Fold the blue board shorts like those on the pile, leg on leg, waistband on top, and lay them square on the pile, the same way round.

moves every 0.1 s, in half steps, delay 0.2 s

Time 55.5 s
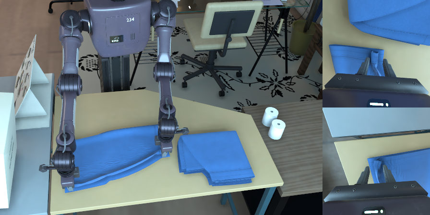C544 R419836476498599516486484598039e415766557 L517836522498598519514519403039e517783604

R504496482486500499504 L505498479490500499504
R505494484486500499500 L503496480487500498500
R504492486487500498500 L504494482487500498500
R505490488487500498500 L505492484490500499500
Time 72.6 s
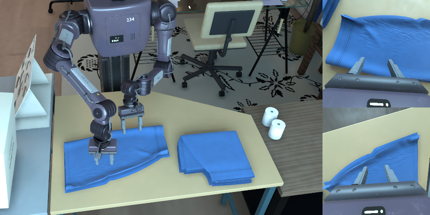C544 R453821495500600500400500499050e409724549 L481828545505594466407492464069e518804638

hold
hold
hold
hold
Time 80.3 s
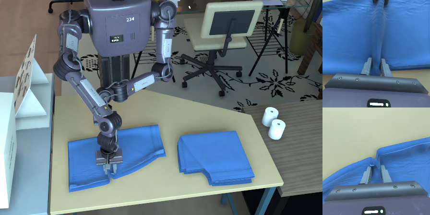C544 R458842497500600500401500486022e417736549 L451841545506592461401500486021e517798623

hold
R499506503500500500493 L504510503502500499494
hold
hold
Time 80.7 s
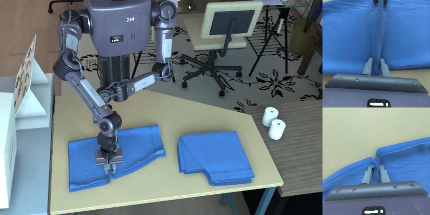C544 R458842497501600499401501486017e417736549 L451841545506592460401500486016e517798623

hold
R502506504501500502492 L502510504503500501492
R502506504501500502492 L502510504502500499492
R502504504500500500495
R502506504499500498495
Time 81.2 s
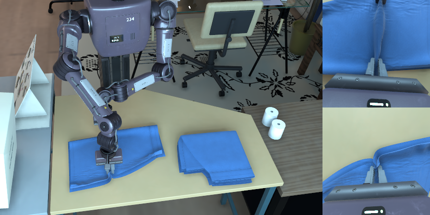C544 R458842497500600500401500486009e417736549 L451841545505592461401500485009e517798623

R501506502500500500495 L502508504
R502504504
R502504504500500500500
hold
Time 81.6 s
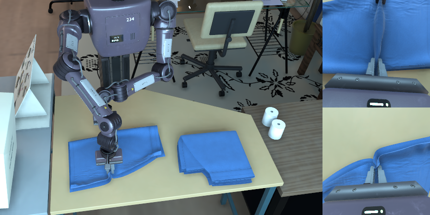C544 R458842497500600500401500486009e417736549 L451841545506592461401500485009e517798622

L502510504
R501506502
hold
R501504502
hold
L504508503
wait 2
R501506502 L502510504
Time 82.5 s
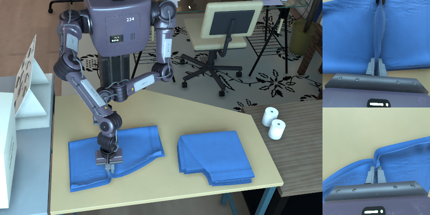C544 R458842497500600500401500486007e417736549 L451841545506592461401500485009e517798622

hold
R501504502
hold
hold
R501506502
L504508503
R501504502
hold
R501506502 L502510504
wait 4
L504508503
hold
hold
R501504502
L502510504
R501506502
hold
hold
L504508503
hold
hold
L502510504
hold
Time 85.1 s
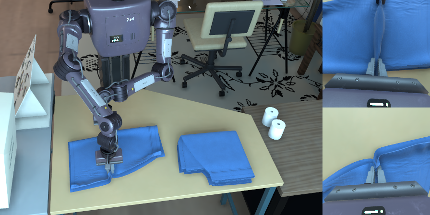C544 R458842497500600500401500486007e417736549 L451841545506592461401500485009e517798622

hold
hold
R501504502 L504508503
hold
R501506502
L502510504
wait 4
R501504502 L504508503
hold
hold
L502508504
R501500502e505502502 L502504504e500494500
R501490502e505492502 L502494504e500484500
R501476502e505480502 L502480504e500472500
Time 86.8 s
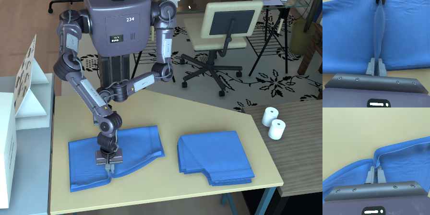C544 R458841497500600500401500486007e417736549 L451841545506592461401500485009e517798623

R501462502e505468502 L502464504e500462500
R500452504e504458500 L500452504e498458501
R500444504e503454501 L500444504e496458500
R499448503e505460502 L499450503e495458498
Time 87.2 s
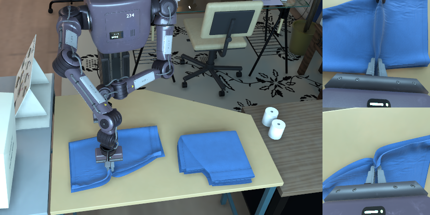C544 R458834497500600500401500486007e417728549 L451834545506592461401501486008e517790623

R501456502e507464501 L501456502e497458499
R501460502e510466501 L501460502e499458498
R502458504e510464501 L501458502e499458498
R500456504e507464501 L501456502e499458498
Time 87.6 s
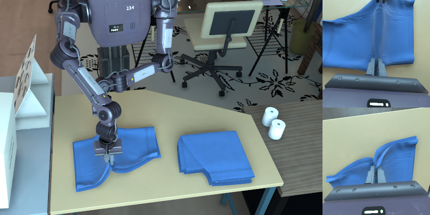C544 R458824497500600500401500486007e416718549 L451824545506592461401501485008e516781623

R500456504e507464501 L500456504e499458498
R499456503e507464501 L500456504e498458496
R499460503e510466501 L502460504e498458496
R502460504e510466501 L503462501e499458498
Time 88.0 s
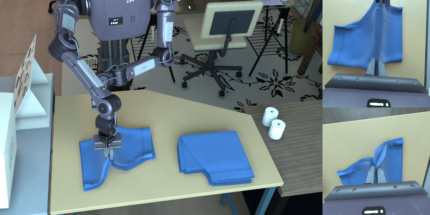C544 R458816497500600500401500486007e416711549 L451815545506592461401501486008e516774623

R502456504e510464501 L501458502e499458498
R500454504e507462501 L500456504e497458499
R500456504e507464501 L500456504e499458498
R500458504e510466501 L502458504e499458498
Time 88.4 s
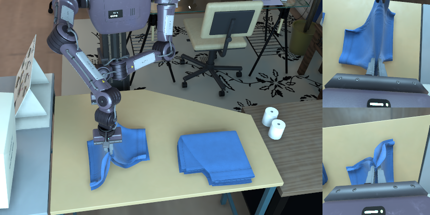C544 R458806497500600500401500486007e416702549 L451806545506592461401501486008e516765623

R499460503e510466501 L501458502e498458496
R501462502e510468501 L501464502e498458496
R502470504e513474502 L502472504e503458496
R500482504e513486502 L502482504e501472497
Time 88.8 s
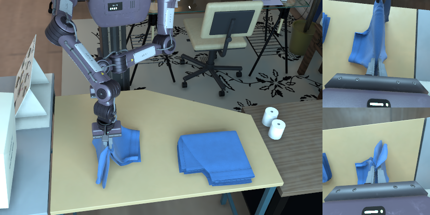C544 R458798497500600500401500486007e416693549 L451797545506592461401501486008e516756623

Le499492498
hold
hold
hold
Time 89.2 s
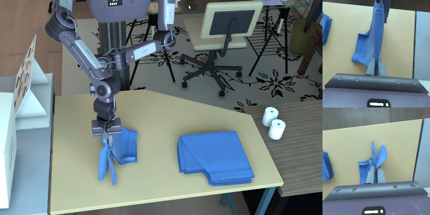C544 R458795497500600500401500486007e417689549 L451795545506592461401501485008e517750623

hold
hold
hold
L502498504
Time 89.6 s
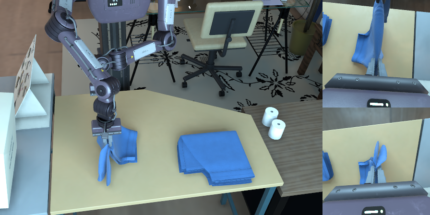C544 R458795497500600500401500486007e417689549 L451795545506592461401500486008e517751623

hold
hold
hold
hold
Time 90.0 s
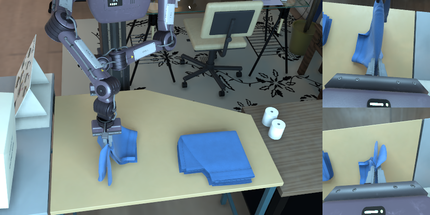C544 R458795497500600500401500486007e417689549 L451795545506592461401501486008e517751623

hold
hold
hold
hold
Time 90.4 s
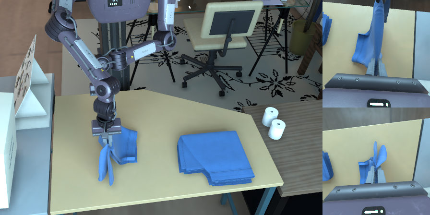C544 R458795497500600500401500486007e417689549 L451795545506592461401501486008e517751623

hold
hold
hold
hold
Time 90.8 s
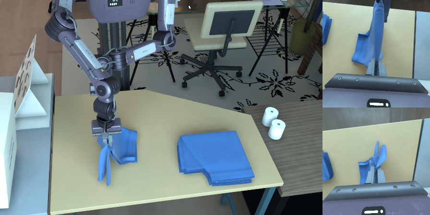C544 R458795497500600500401500486007e417689549 L451795545506592461401501486008e517751623

hold
hold
hold
hold
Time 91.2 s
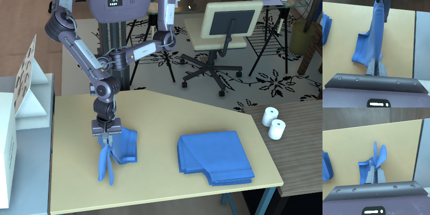C544 R458795497500600500401500486007e417689549 L451795545506592461401501486008e517751623

hold
hold
hold
hold
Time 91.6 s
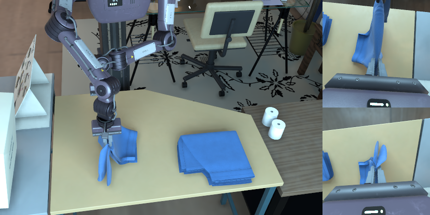C544 R458795497500600500401500486007e417689549 L451795545506592461401501486008e517751623

hold
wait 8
R503492505 L503494505501502502500
R503486505 L507490508
R502482504 L508486507
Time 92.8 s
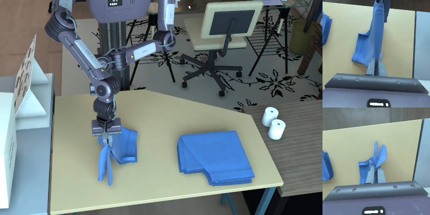C544 R458795497500600500401500486007e417689549 L451795545506592461401501486008e517751623

R502480504 L506482503
R502480504500502500500 L506480503500502500500
R502480504 L506478503
R504478503500504500500 L508478502499502498500
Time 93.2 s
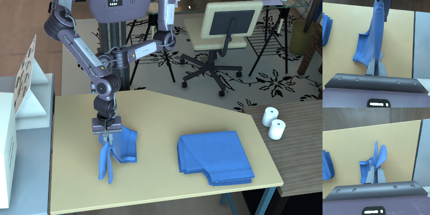C544 R459792497500600500401500486007e416687549 L452792546505592462401500487008e517751624

R504476503499504498500 L508478502499504498500
R501474502499504498500 L511476503499504498500
R501474502499506498500 L511476503500504500500
R504474503499506498500 L513476502501506497500
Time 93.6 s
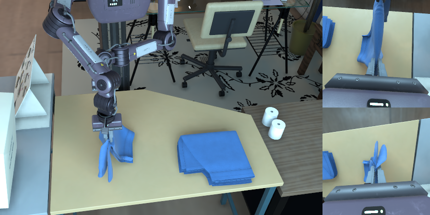C544 R459788497501600500401501488007e415684549 L453788545505592461401501489008e517752625

R503476501499506498500 L513476502501508497500
R501478502501506497500 L513476502501506497500
R501478502501508497500 L515478503501508497500
R503476501499510498500 L517478502499510498500
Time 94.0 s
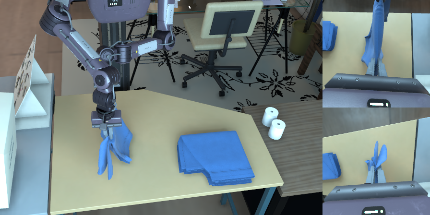C544 R459782496503600500400503493007e412681549 L456782545504592461400502494008e515753627

R503478501499510498500 L519478501498510496500
R501478502500512496500 L525480500500512496500
R500478500499516494500 L527480499502514495500
R497480499499518494500 L527480499501516493500
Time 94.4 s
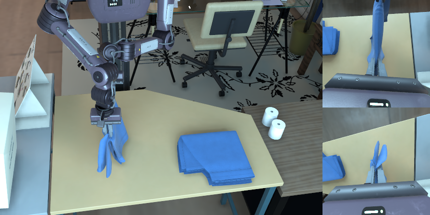C544 R460778496505600500400505499007e411680549 L459779545504592461400504500008e515753629

R497482499501520493500 L529480498498518492500
R496482500500522491500 L534482495498520492500
R498480501498522492500 L536482494500522491500
R498480501498522492500 L535482492497524490500
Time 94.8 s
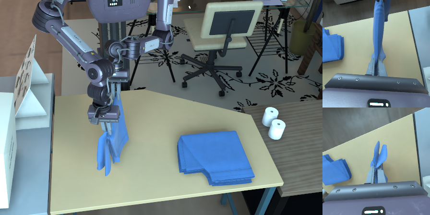C544 R459774495510599499402511515007e404679549 L466774543503592460402510515008e515754631

R498482501497524490500 L536484491497524490500e492498498
R496486502495524491500 L538486490497524490500
R498486501495524491500 L537486489497524490500
R501486502497524490500 L538486486497522490500
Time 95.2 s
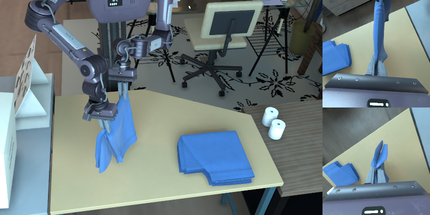C544 R458771495517598494407518531007e396679550 L474771541502591458407517532008e513755632

R504486503497522490500 L538486486495522491500
R505488502495522491500 L537488484495522491500
R505488502495522491500 L539488483495520491500
R507488501493522492500 L539488480493522492500
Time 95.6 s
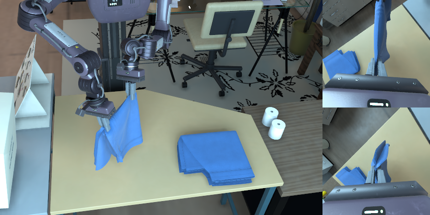C544 R458768494521597489414524544007e391680552 L481769537501590456414523545008e513755632

R510490501493524492500 L541490479492522490500
R512490500492524490500 L541490479492522490500
R512490500492522490500 L542490477493522492500
R510490501493520492500e496498502 L539490476493520492500
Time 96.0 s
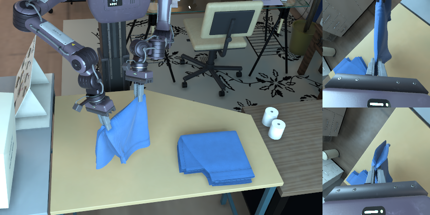C544 R460767494525595481425531558007e387681553 L489767532499588452425531558008e515754631

R512492500493520492500e498500501 L538492477491520491500e535488481
R513492499492520493500 L538492477492520493500e548486480
R514494501492520493500 L538492477492520493500e549484482
R513494502492520493500 L534494479492518493500e549486485
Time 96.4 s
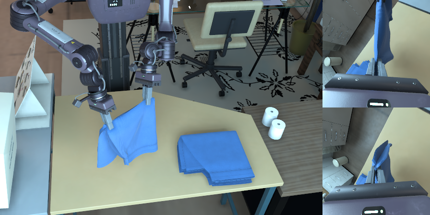C544 R462765493527592470439540568007e384682554 L499765526496585447439540568008e522752627

R513494502492518493500 L531494478493516495500
R513494502491516496500 L530492479493516495500
R513494502491516496500 L528494480491516496500
R513494502493516495500 L526494481491516496500
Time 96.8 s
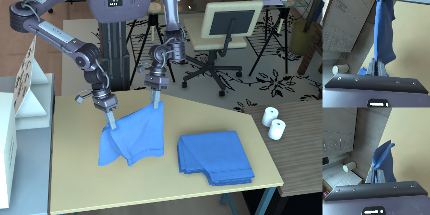C544 R465764492527589462449547573007e383683554 L505765520492582443449546573008e529750625

R514494504493514495500 L527494483493514495500
R515494503493514495500 L525494484493514495500
R513496502494514497500 L523496483492512498500
R513496502494512497500 L521496484494512497500
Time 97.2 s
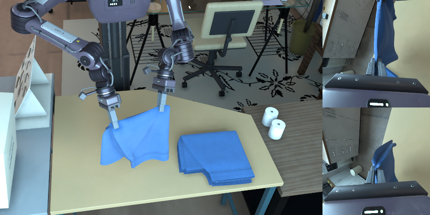C544 R468764492525585454460552575007e384684554 L511764515488579440460552576008e537748623

R513496502492510498500 L522496486494512497500
R510496501493510499500 L520496487494510497500
R510498501495510498500 L517496489495508498500
R510498501495510498500 L515496490495508498500
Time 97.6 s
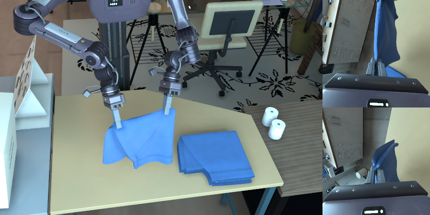C544 R471763492522582447468557576007e386685553 L515764511484576437469556577008e543745623

R508498502496508497500 L513496491495508498500
R506496503496506497500 L511496491495506498500
R505496502495506498500 L511496494496504500500
L506496499497502499500
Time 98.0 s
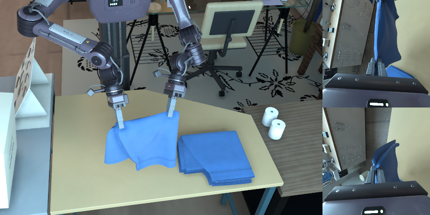C544 R473763492520580443474560576007e389686552 L519764508481574436474559576008e546744622

hold
hold
hold
hold
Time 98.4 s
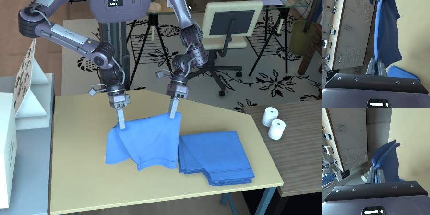C544 R474763491519579441476562575007e390686552 L520763506480573435476561575008e547743622

L497498504
R498498501
hold
hold
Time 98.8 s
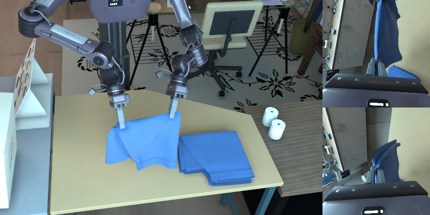C544 R474763491519579441476562575007e390686552 L520763506480573435476561575008e547743622

L500496504
hold
L500498504
hold
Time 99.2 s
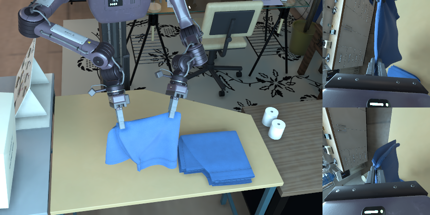C544 R473763491519579441476562575007e390686552 L520763506480573435476561575008e547743622

hold
hold
hold
hold
hold
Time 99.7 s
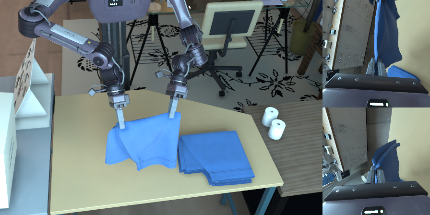C544 R473763491519579441476562575007e390686552 L520763506480573435476561575008e547743622

hold
hold
hold
hold
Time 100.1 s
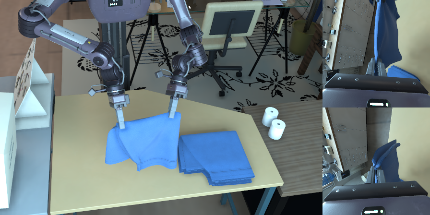C544 R473763491519579441476562575007e390686552 L520763506480573435476561575008e547743622

B500502500
B501508498
R500496504 B502516496
B502524494
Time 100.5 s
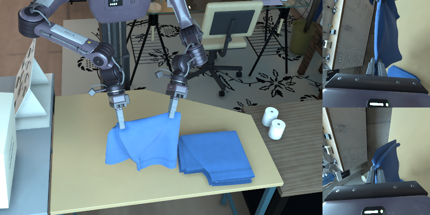C544 R474763491519579441476562575007e390686552 L520763506481573435476561575008e547743623

B503532492
B504539490
B505546489
B505551488
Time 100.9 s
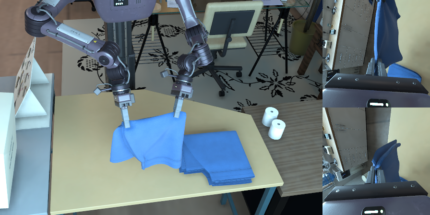C544 R480763493518579441477562575007e399686555 L526763507479573435477561576008e556743623

B506555486
B507558485
B507561485
B506562485
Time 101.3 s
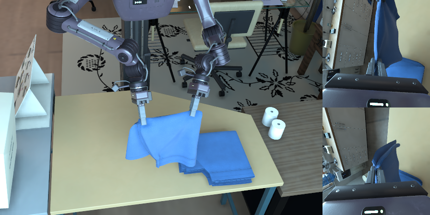C544 R496763497515579440480562576007e416686562 L543763509477573436480561577008e577743624

B506563484
B507562484
B507560485
B506556486
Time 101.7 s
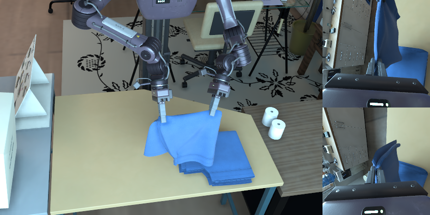C544 R518763501512579439484562577007e444686571 L565763511473573437484561578008e608743623

B505552487
B505547488
B505542490
B504535491
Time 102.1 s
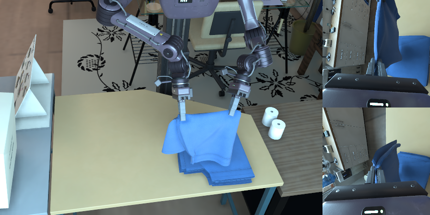C544 R536763503509579439487562578007e464686576 L584764511471573438488561578008e630743622

B502527493
B502519495
B501511497
hold
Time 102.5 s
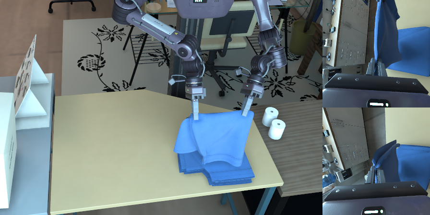C544 R546763504508579439489562578007e475686579 L595764511469573439490561579008e642743620

hold
hold
hold
hold
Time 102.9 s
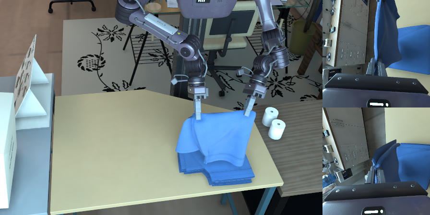C544 R546763505508579439490562578007e475686579 L595763511469573439490561579008e642743620

hold
hold
hold
hold
